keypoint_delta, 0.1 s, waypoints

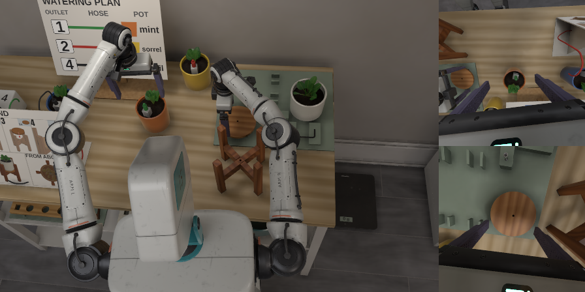R -71 1299 843, 0 100 0, -11 0 -99, 128. L -337 1102 818, 0 100 0, -100 0 1, 128. Base. Camera 1354, -7 87 49, 100 8 0

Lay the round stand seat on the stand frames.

R501503499499500502497502502 L501500499 B500500500
